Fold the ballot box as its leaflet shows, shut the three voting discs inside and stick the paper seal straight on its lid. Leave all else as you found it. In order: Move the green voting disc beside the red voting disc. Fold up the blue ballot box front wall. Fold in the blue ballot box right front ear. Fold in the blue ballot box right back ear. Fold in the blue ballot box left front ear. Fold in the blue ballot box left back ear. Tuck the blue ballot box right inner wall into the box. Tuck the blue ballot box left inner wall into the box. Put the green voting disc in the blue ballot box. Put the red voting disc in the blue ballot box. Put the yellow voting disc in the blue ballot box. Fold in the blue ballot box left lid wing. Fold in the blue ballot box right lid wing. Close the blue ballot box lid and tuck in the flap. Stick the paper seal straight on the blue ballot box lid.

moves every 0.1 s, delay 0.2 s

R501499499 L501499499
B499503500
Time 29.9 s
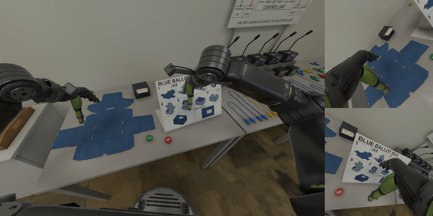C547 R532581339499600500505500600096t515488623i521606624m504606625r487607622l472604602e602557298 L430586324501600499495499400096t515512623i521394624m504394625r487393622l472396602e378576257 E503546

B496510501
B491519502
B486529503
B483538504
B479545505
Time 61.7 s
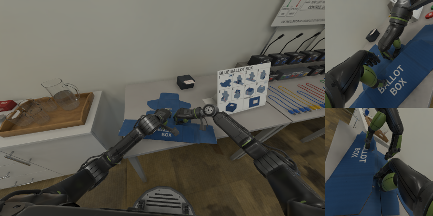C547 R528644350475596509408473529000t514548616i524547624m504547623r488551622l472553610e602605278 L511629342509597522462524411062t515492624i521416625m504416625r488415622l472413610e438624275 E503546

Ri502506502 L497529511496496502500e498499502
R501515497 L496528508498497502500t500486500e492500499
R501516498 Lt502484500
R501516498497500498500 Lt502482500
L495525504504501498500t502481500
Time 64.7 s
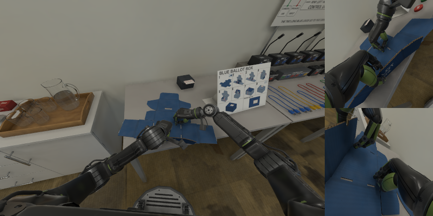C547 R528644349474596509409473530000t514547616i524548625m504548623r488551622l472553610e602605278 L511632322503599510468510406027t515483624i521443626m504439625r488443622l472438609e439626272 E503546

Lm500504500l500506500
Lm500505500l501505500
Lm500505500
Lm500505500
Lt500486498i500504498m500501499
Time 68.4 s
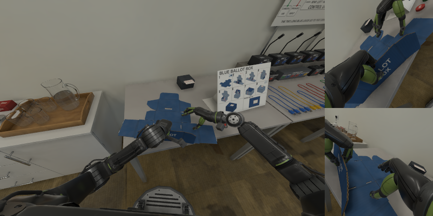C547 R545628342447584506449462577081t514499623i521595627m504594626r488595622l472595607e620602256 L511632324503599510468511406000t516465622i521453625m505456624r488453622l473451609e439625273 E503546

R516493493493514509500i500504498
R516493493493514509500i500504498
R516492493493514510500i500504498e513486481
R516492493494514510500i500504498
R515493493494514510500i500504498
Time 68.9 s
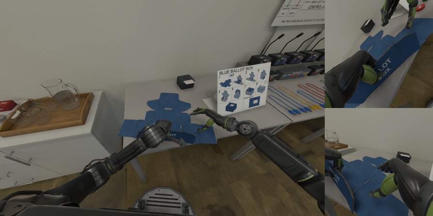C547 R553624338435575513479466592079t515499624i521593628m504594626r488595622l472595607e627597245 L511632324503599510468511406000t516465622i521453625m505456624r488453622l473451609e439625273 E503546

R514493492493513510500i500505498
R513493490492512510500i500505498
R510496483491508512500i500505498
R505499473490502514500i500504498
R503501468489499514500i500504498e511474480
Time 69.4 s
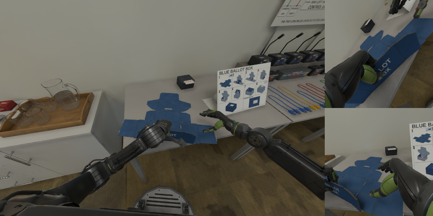C547 R560620334427565520504476597080t515499624i521594628m504594626r488595622l472595607e631592237 L511632324503599510468511406000t516465622i521453625m505456624r488453622l473451609e439625273 E503546

R502503467488499514500i501504498e503491473
R498503466489499514500i501504498
R493503464491498513500i501504498
R484505462495498510500i500504498
R474507460498499508500i500504498
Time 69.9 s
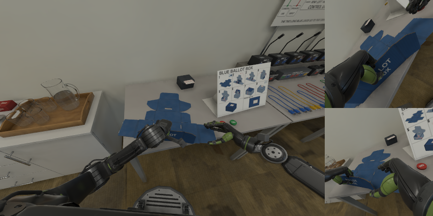C547 R560620315412547508508497600079t515499624i521594628m504594626r488595622l472595607e635583224 L511632324503599510468511406000t516465622i521453625m505456624r488453622l473451609e439625273 E503546

R469509461499500506500i500504498
R469511465500500505500i500505498e487509474
R475518481i500505498e486517487
R482527502i500505498e487526504
R492522520i500504498
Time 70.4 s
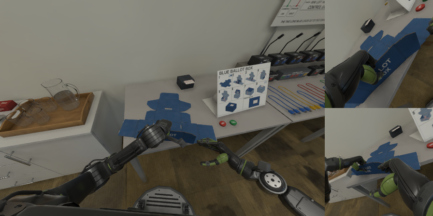C547 R546626295407536506507501600079t515499624i521594628m504594626r488595622l472595607e627591206 L511632324503599511468511406000t516465622i521453625m505456624r488453622l473451609e439625273 E503546

R501510529i500504498 L501509500
R505502533i500504498
R504500533i501504498
R497500532i501504498
R490500530i500504498
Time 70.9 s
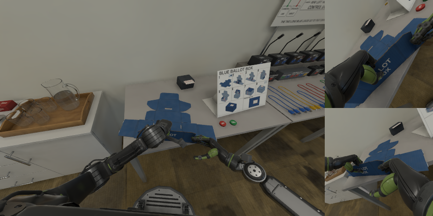C547 R545632308407535506506501600079t515499624i521594628m504593626r488595622l472595607e625600218 L511632324503599511468511406000t516465622i521453625m505456624r488453622l473451609e439625273 E503546

R482499525500500500500i500506497
R475499519i500509496e494510527
R472500511i501509495e486519515
R471500502i501503496
R475500494500500500500
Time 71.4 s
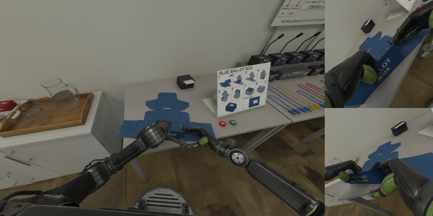C547 R536632319407536506507501600081t515499624i520597625m504594626r488595622l472595607e625603232 L511632324503599511468511406000t516465622i521452625m505456624r488453622l473451609e439625273 E503546

R481501488i501497499
R487500485i501497501
R492500484i500496502
R495500489i500496502
R498500496i500496502m501498500
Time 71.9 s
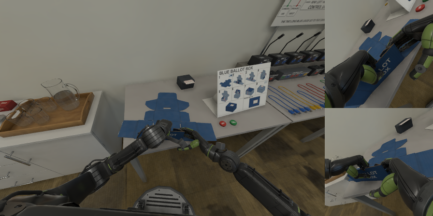C547 R526632314407536506507501600082t515499624i522598623m504596625r488595622l472595607e615614228 L511632324504599511468511406000t517465622i521452625m505456624r488453622l473451609e439625273 E503546

Ri500496502m501497500
hold
Ri499495501
Rm500496499
Ri499495501
hold
Ri500495501
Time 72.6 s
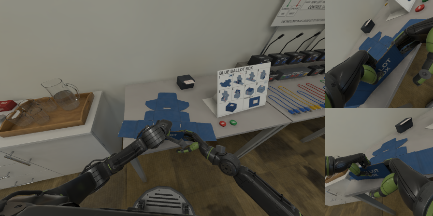C547 R525632312407536506507501600081t515499624i521595625m504595625r488595622l472595607e614614225 L511632324504599511468511406000t517465622i521452625m505456623r488453622l473451609e439626273 E503546

R499499508
R498496519m500496500
R501493527m500499501
R505490530m500502501
R510488530
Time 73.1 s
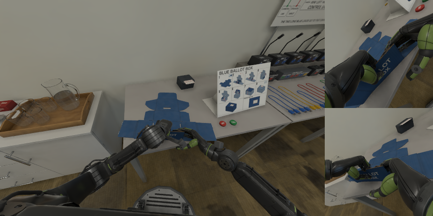C547 R525630319407536506507501600077t515499624i521591626m504592625r488595622l472595607e613616231 L511632324504599511468512406000t517465622i521452625m505456623r488453622l473451609e439625273 E503546

R515486530i500502500
R513489522i500503500
Ri500503499
hold
L499508499
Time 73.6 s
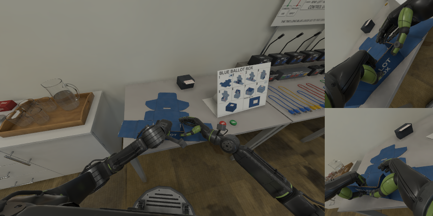C547 R530625330407536506506501600079t515499624i521593626m504594626r488595622l472595607e616612241 L511632324503599511468511406000t517465622i521452625m505456623r488453622l473451609e439625272 E503546

R500499501
hold
Rt500501500i500497500m500499500l500499500
R505495506504500498500t500512500i500487500m500488500r500489500l500489502
R513487516510501494500i500487500l500488502
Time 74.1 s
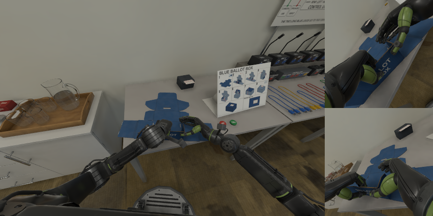C547 R530625330407536506507501600079t515500624i521593625m504594626r488595622l472595607e616612241 L511632324503599511468511406000t517465622i521452625m505456624r488453622l473451609e439625272 E503546

R518481523514502491500t500503500i500487500m500488500r500489500l500488501
R521478526515502490500t500499500i500495500m500490500r500489500l500496500 Lt503467482i496526485m501510494
R521478525515502490500i500495500m500495499r500495500l500495500
R520479524516502490500t499502500i500499500r500494500l500496500 L498508498
R518481522515501490500t500514500i500494499m500498499
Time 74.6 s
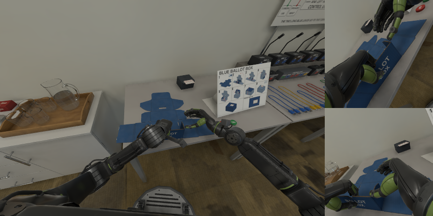C547 R539616341413546517507477597061t515501624i521578625m504577625r488578622l472580609e620607246 L511632324504599511468511406000t519463622i521450626m504457624r488453622l473451609e439625272 E503546

R517483521514500490500t500507500i500498500m500498500
R513490517513497490500t500513500
R507498512512494490500t500509499i500497500m500498500e496502508 Lt500467483i496527485m501508495
R504503508511491490500t502525496i500487498m500494499e486516505
R502504506511490490500t500502500i500500501m500500501
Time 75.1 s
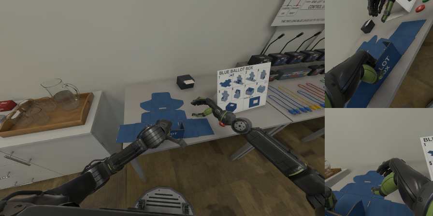C547 R547610352421555527496452588044t515515624i521574625m504575625r488575622l472577609e622601252 L511632324504599511468512406000t519463622i521450625m504457624r488453622l473451609e439625272 E503546

R502503507511490489500t501513498i500496499m500497499
R502504507511489489500t499493502i500508501m500503501
R503503507511489489500
R502503507511490490500
R502503507511490490500
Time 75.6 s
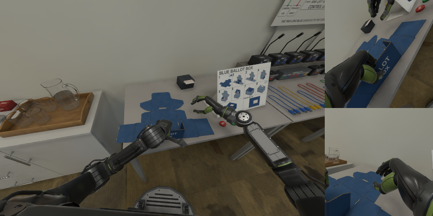C547 R549613355427564524470439573035t515523624i521573625m504573625r488575622l472577609e614608257 L511632324504599511468512406000t518463622i521450626m505457624r488453622l473451609e439625272 E503546

R502503507511490489500
R502503506510490489500t500499500
R502503506510490490500
R502503506511490490500
R502503507511490489500 Lt499468483i496528485
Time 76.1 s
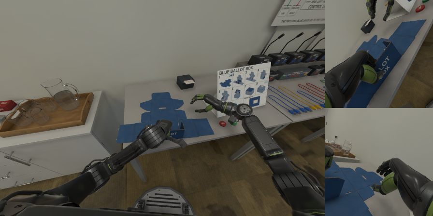C547 R551615358434571524448434554039t515520625i521574625m504574625r488575622l472577609e610608263 L511632324504599511468512406000t518463622i521450626m505457624r488453622l473451609e439625272 E503546

R502503507510490489500 L498499499497501501500
R502503506510490489500 L499485500494501501500e504489521
R502503506511490490500 L500471503492501501500e504478537
R502503505511489490500 L501463503491501501500e504470543
R502503505510489490500 L502462503491501500500t501466482i496524487m501510493e505467541
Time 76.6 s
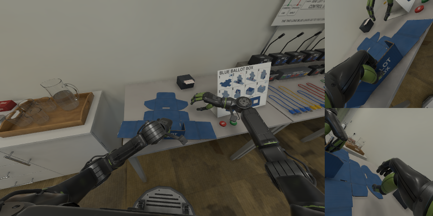C547 R553618362444578528426438525040t515519624i521574625m504574625r488575622l472577609e607605272 L511626323503600504467504406000t517465623i521452625m505455624r488453622l473451609e440621280 E503546

R502502505510490489500 L503464503491501500500e504466538
R501502503508493492500 L502473503493501500500e503474526
L500486501e501487511
R499499499501499499500
Li496523487m502512492
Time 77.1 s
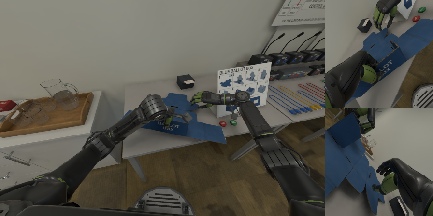C547 R555620364450581532416446505040t515519624i521574625m504574625r488575622l472577609e605601278 L513612324502600491465492407000t516465623i522453625m504454624r488453622l473451609e442607295 E503546

hold
hold
hold
R498499499
L498499499
hold
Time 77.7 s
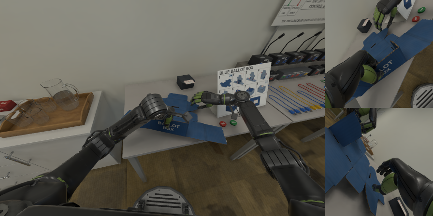C547 R555620364451581532415447504040t515519624i521574625m504574625r488575622l472577609e605601278 L513612324502600491465492407000t516465623i521453625m504454624r488453622l473451609e442607295 E503546

hold
R500501498
R507515492499500503500
R514530485498499506500
R516538481498498508500
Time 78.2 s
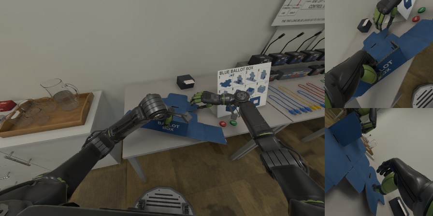C547 R555621364450581532416446504040t515519624i521574625m504574625r488575622l472577609e605602277 L512612324502600491465492407000t516465623i521453625m504454624r488453622l473451609e442607295 E503546

R513535482498498508500
R500522491 L499499499
R485507500 Lm502513491
R477499505500500500500e494501505
R479498504
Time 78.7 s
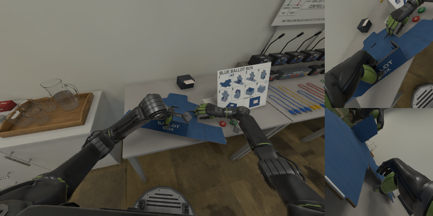C547 R559636357440575528422437504040t515519624i521574625m504574625r488575622l472577609e601608273 L512612324502600491465492407000t516465623i521453625m504454624r488453622l473451609e441607295 E503546

R487498502
hold
hold
Rt500506500i500495500m500495500r500494500l500496500
hold
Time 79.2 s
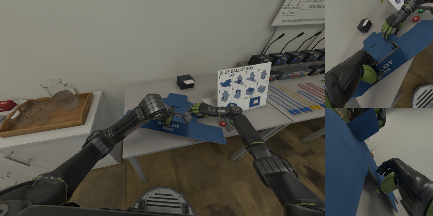C547 R552636358440575528423437505040t515519625i521574625m504574625r488575622l472577609e600608274 L512612324502600491465492407000t516465623i521453625m504454624r488453622l473451609e442607295 E503546

Ri500495500m500495500r500494500l500495500
Rt500505500i500495500m500495500r500494500l500495500
Rt500499500i500495500m500495500r500494500l500495500
Ri500495500m500495500r500494500l500495500
Ri500500499m500495500r500494500l500495500
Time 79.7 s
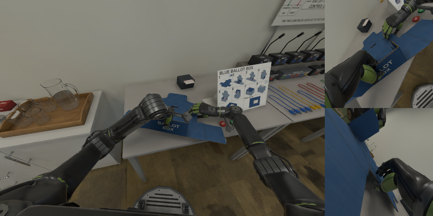C547 R552636358440575528423437505026t515526625i521567626m504566625r488565622l472569609e600609274 L512612324502600491465492407000t516465623i521453625m504454624r488453622l473451609e442607295 E503546

Ri500501500m500495500r500494500l500494500
Rm500495500r500494500l500494500
Rm500495500r500494500l500494500
Rm500495500r500494499l500494500
Rm500494500r500495499l501494500
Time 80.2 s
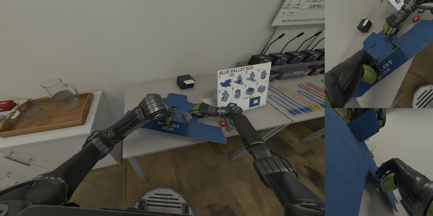C547 R552636358440575528423437505024t515523625i521567626m504559626r488556622l472561609e600609274 L512612324502600491465492407000t516465623i521453625m504454624r488453622l473451609e442607295 E503546

Rt500505499i500498499m500499499r500502500l501500500
Rt501511498i500495499m500499498
Rt501515497i500493499m500498498
Rt501511498i500495499
Rt500506499i500496499m500495498r500499500l500498500
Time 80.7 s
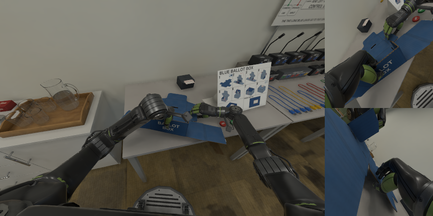C547 R552636358440575528423437505014t515530623i521563625m504556625r488556622l473558609e600609274 L512612324502600491465492407000t516465623i521453625m504454624r488453622l473451609e442607295 E503546

Ri500496499m500495498r500498500
hold
Rt501504499m500496499l500499500
Rr500499500l500499500
R498499500t501505499i500497499 L500500499t503466482m502514491
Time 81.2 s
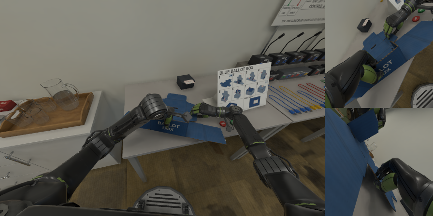C547 R552636358440575528423437505009t515533623i521560624m504553624r488554622l473556609e600608274 L512612324502600491465492407000t516465623i521453625m504454624r488453622l473451609e442607295 E503546

R495501502i500497499 L500508496503500499500
R491503505t500505499i499497499m500497499l500499500 L500518493506500499500
R488503506t501507498i499497499m500497499 L499522491507500499500
R487503506 L499522491507501499500
R488503506t501507498i500498500 L498522492507501500500
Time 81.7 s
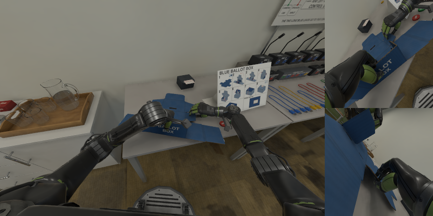C547 R550637360440575528423437505005t515535623i520557623m504551624r488554622l473555609e598608276 L513618322503600497465499406000t516465623i521452625m504455624r488453622l473451609e438611291 E503546

R489503506m500497499r500499500l500499500 L499523493507500500500
R489503506i500498500r500498500 L499523494506500499500
R489503505t501507499m501496499l500499500 L499521494506501499500
R493501503l500499500 L499513496
Ri500499500m501495499r500498500l500499500
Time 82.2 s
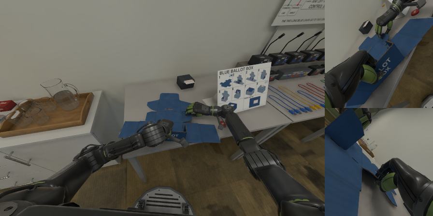C547 R544640364440575528423437504002t515536623i520554623m504551624r488552622l472554609e593608280 L512631320504599509465510407000t517465623i521452625m504456623r488453622l473451609e432617282 E503546

Rt501508498i500498500m500494498l500498500
Rt501505499i500500501m500495499 L499500499500500501500
Rt501504499i500501501m500496498
Rt501505499
Rt500503499i500502500m500497498 L500500500500500500500
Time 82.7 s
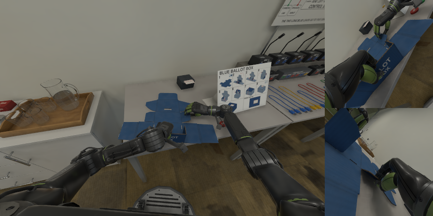C547 R544640364440575528423437504002t515535624i520554624m504550625r488550622l472552609e593608281 L512632319504599510465511407000t518465623i521452625m504456623r488453622l473451609e432617282 E503546

L500502500
L499505499
Rm500497499r500499500l500499500 L499506499
Ri500499500 L499507499
hold
hold
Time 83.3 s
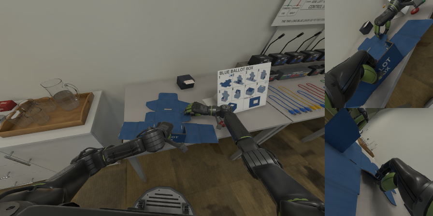C547 R544640365440575528423437504004t515534624i520556624m504550625r488550622l472552610e593608281 L513632320505599511465512407000t518465623i521452625m504457623r488453622l473451609e432618282 E503546

R497492500503499493500t500502499m500499499 L499508499
R495486499507498487500t500501500i500501500m500501500
R493486499508498484500t500498500i500503500m500503500r500503500l500503500 L499508498t503465482m501508496
R492490499507499484500t500496500i500505500m500505500r500505500l500505500
R490492499506499483500t500490500i500512501m500516500r500517500l500513500
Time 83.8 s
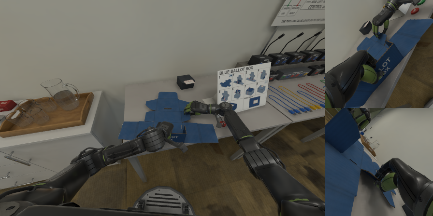C547 R543637365449580532415447499005t515533624i520555624m504551625r488549622l472551609e596607280 L513632320505599511465512407000t518465623i521452625m504457623r488453622l473451609e432618282 E503546

R488494499505499483500t499478499i500522501m500526500r500527501l500526500
R487496499505499483500t500477499i500518501m500521500r500521500
R487497498506498484500t500481498m500513500l500514500
R486498498506498484500t500489499r500506499l501507499
R485498498506498484500t499496499i501501500
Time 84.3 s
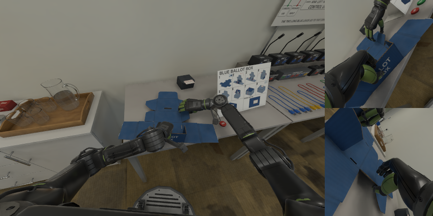C547 R539635365473588540404473493048t515512624i520576625m504575625r488574623l472575610e599604281 L513632320505599511465512407000t518464623i521451625m505456624r488453622l473451609e432618282 E503546

R483499498505498487500t499501500e498493508
R482500498504498492500t499505501l500501500
R481501498503499496500t500506501
R480502499502499498500t500507501
R480504500t500508501
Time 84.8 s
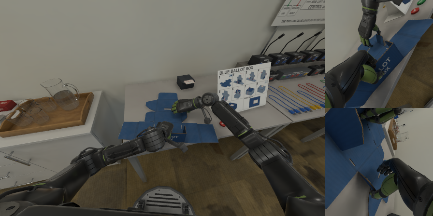C547 R532635364493587548401498488062t514502623i521579625m504579625r488580622l473582609e598601285 L513632320505599511465512407000t518464623i521451625m505456624r488453622l473451609e432618282 E503546

R480507500t501508501
R483510500t501508500
R486513500
R489514500t502506500
R492514499
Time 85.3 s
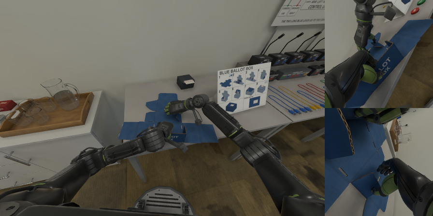C547 R522637364494587550401501487054t514510624i521579625m504579625r488580622l473582609e592602287 L513632320505599511465512407000t518464623i521451625m505456624r488453622l473451609e432618282 E503546

R496509499
hold
R500503500500500501500
R500501500t504504500 L499509499
R502489499500498502500i500501500
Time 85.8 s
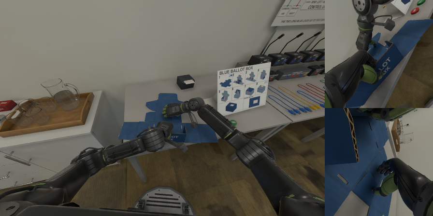C547 R518642364494586550401501487052t513512624i521579625m504579625r488580622l473582609e589604287 L513632320505599511465512407000t518464623i521451625m505456624r488453622l473451609e432618282 E503546

R505476499500495502500
R507467499501494503500t503502500
R506468498501494503500t501500500
R503480498t499498500
R501492500t498497500
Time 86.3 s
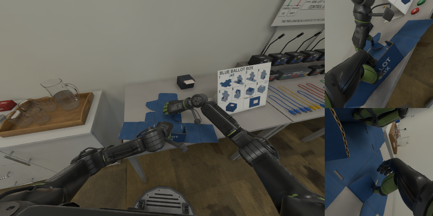C547 R520634364489586550402498482049t517515624i521579625m504579625r488580622l473582609e592602288 L513632320505599511465512407000t518464623i521451625m505456624r488453622l473451609e432618282 E503546

Rt498498500
hold
hold
hold
R501500500t500502500
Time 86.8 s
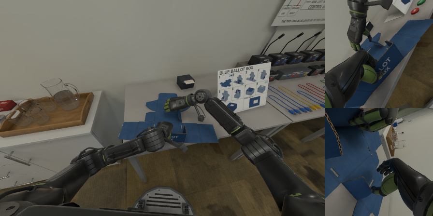C547 R520629363486585550402497479052t515512624i521579625m504579625r488580622l473582609e593600288 L513632320505599511465512407000t518464623i521451625m505456624r488453622l473451609e432618282 E503546

hold
R501500500
hold
hold
hold
